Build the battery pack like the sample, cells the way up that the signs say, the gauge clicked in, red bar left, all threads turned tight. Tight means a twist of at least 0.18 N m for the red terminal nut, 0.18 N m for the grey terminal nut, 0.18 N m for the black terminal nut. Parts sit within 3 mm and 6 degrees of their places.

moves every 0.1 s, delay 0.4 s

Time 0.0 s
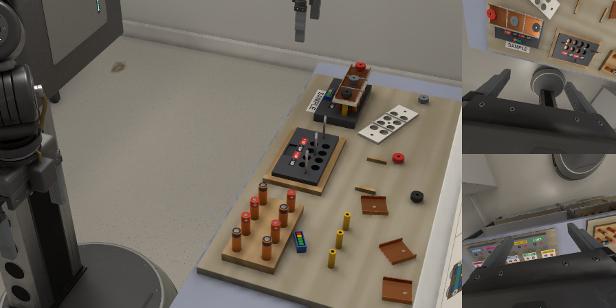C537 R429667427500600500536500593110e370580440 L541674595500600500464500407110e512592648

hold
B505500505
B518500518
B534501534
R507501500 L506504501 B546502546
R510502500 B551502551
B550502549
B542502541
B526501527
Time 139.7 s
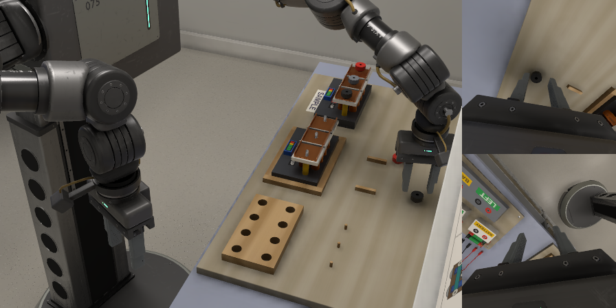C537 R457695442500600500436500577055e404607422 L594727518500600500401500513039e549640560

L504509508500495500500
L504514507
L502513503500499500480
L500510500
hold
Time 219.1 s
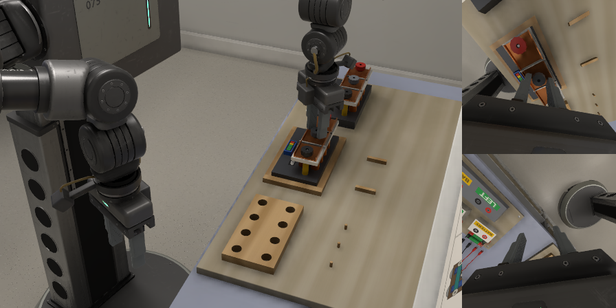C537 R457695442500600500436500577055e404607422 L545714553500600500554500416031e562613602

L500500500500437500500
L500500500500436500500e501503502
L500500500500436500500
L500500501501437500500
L500500501501436500500
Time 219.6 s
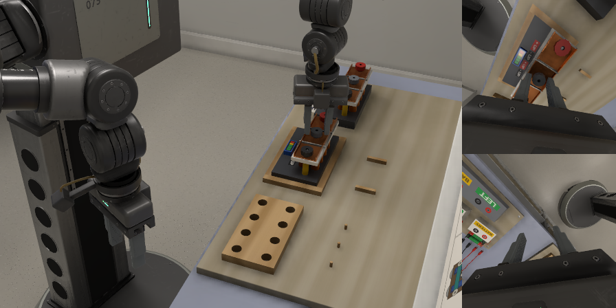C537 R457695442500600500436500577055e404607422 L545714553500600500600500506031e563615603

L501500500500436500500e501503502
L500500500500436499500
L500500500500437500500
L499500500500437500500
L500500501500436500500e500503500
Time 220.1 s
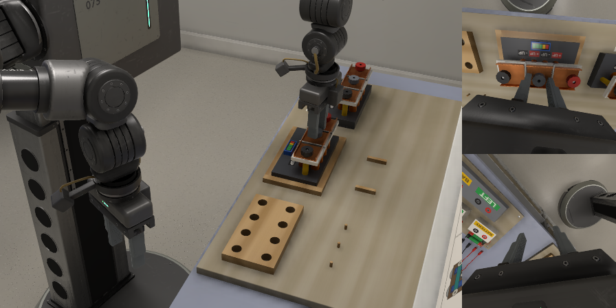C537 R457695442500600500436500577055e404607422 L545714553500600500543500590031e564617604

L500500501500437500500
L500500500500437500500
L499500500500436500500
L499500500500436500500e501504501
L500500500500440500488
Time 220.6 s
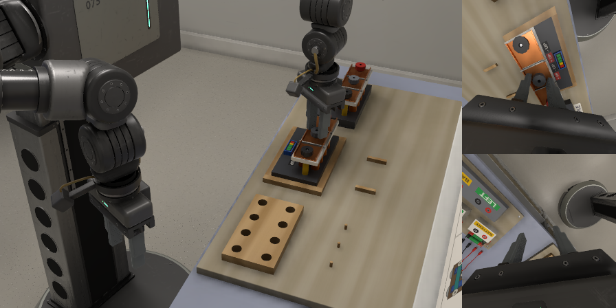C537 R457695442500600500436500577055e404607422 L545714553500600500441500581031e564620605

L500500500500460500500
L500500500500482500500
hold
L500500500500504500500
L500500500500524500493
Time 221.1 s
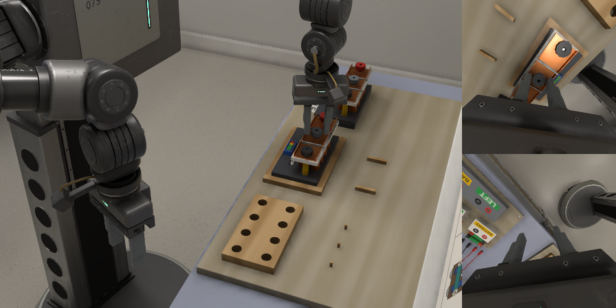C537 R457695442500600500436500577055e404607422 L545714553500600500401500490031e565622605

L500500500500546500500e499494499
L500500500500560500504
L500500500500563500500
L500500500500563500500
L500500500500564500500e498494496
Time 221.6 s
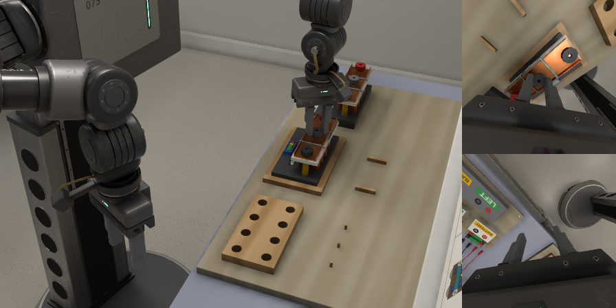C537 R457695442500600500436500577055e404607422 L545714553500600500401500484023e565622605

L500500500500564500500
L500500500500564500500
L500500500500563500500
L500500500500563500500e498494497
L500500500500563500500
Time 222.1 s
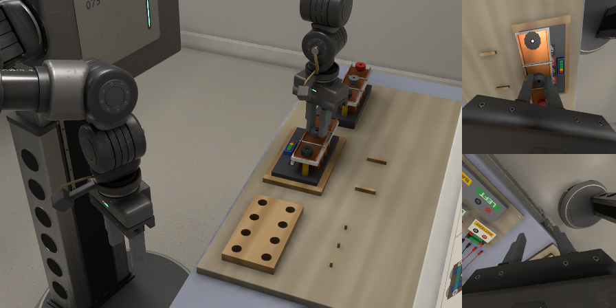C537 R457695442500600500436500577055e404607422 L545714553500600500436500576023e564620605

L500500500500564500500
L500500500500564500500
L500500500500564500500e499494498
L500500500500564500500
L500500500500564500500
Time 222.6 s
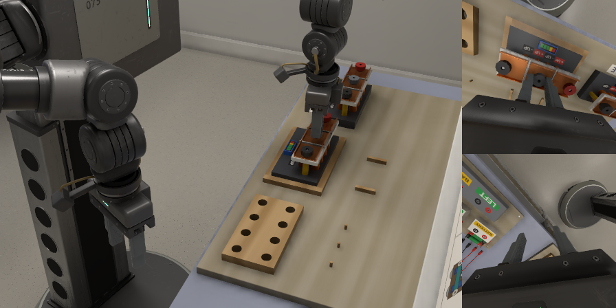C537 R457695442500600500436500577055e404607422 L545714553500600500536500593023e564617604

L500500500500564500500e499495500
L500500500500564500500
L500500500500563500500
L500500500500563501500e498494498
L500500500500564501500
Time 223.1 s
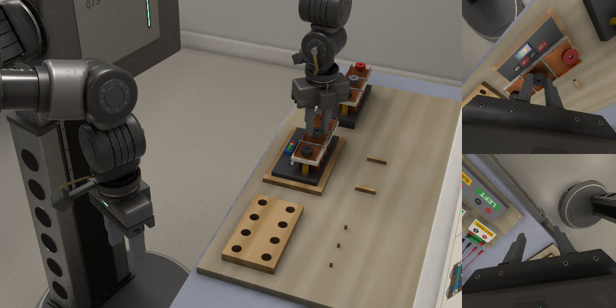C537 R457695442500600500436500577055e404607422 L545714553500600500599500514023e563615603

L500500500500564500500
L500500500500564500500
L500500500500560500500e498494497
L500500500500540500500
L500500500500518500500
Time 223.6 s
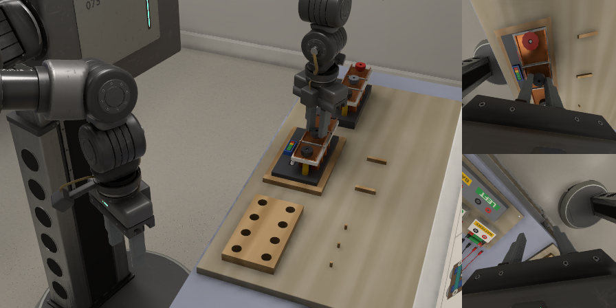C537 R457695442500600500436500577055e404607422 L545714553500600500561500421023e562613602

hold
hold
L500500500500500500510
L500500500500500500508
hold
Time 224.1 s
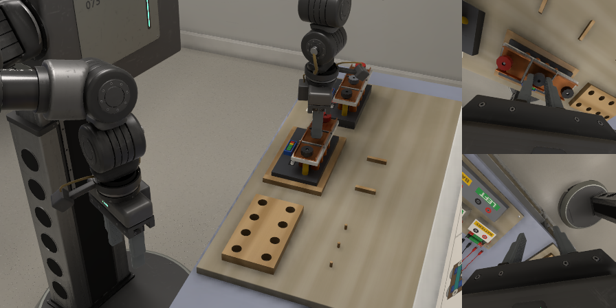C537 R457695442500600500436500577055e404607422 L545714553500600500487500401023e562611601

hold
L499499500500496500500
L499499500500477500500
L500500500500455500500
L501500500500441500500
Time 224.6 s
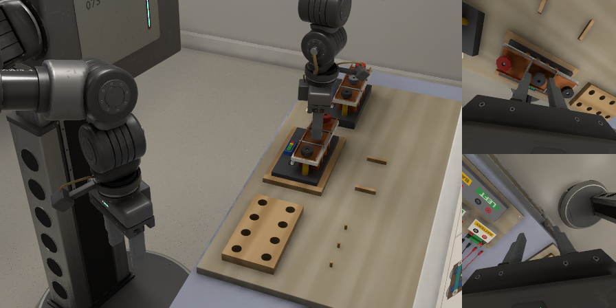C537 R457695442500600500436500577055e404607422 L545714553500600500487500401031e562611601

L501500500500437500500e501504501
L500500500500437500500
L500500501500437500500
L500500501500436500500e501504502
L500500500500436500500
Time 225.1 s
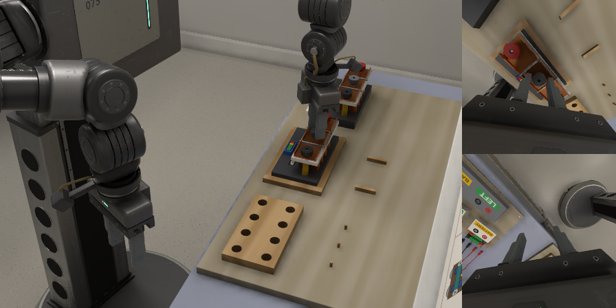C537 R457695442500600500436500577055e404607422 L545714553500600500535500406031e562613602

L500500500500437500500
L500500500500437500500
L500500500500437500500e501504501
L500500500500437500500
L500500500500437499500
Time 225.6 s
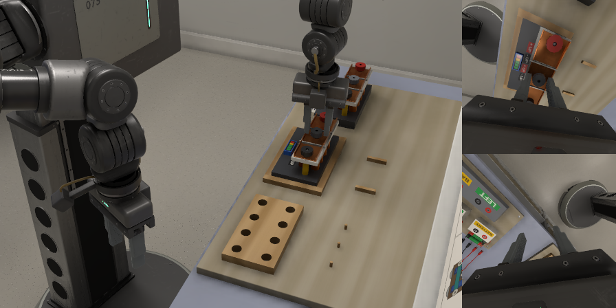C537 R457695442500600500436500577055e404607422 L545714553500600500599500485031e563614603

L500500501501437500500
L500500501500437500500e500503500
L500500500500437500500
L500500500500436500500
L500500500500437500500
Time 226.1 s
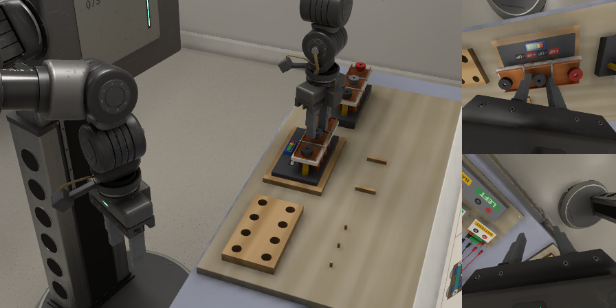C537 R457695442500600500436500577055e404607422 L545714553500600500562500578031e564617604

L500500501500437500500e500504500
L499500500500437500500
L499500501500436500500
L500500500500437500500e500503499
L500500500500437500500
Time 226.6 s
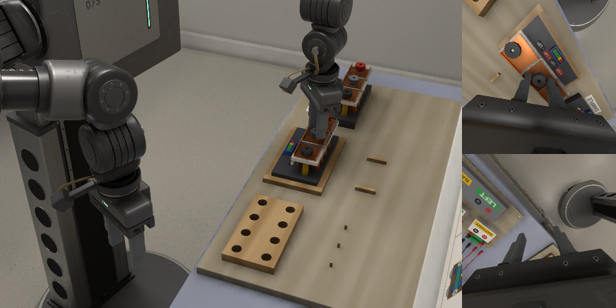C537 R457695442500600500436500577055e404607422 L545714553500600500462500593031e564620605

L500499500500437500500
L499500500500437500500
L500500500500440500487e500503499
L500500500500460500500
hold
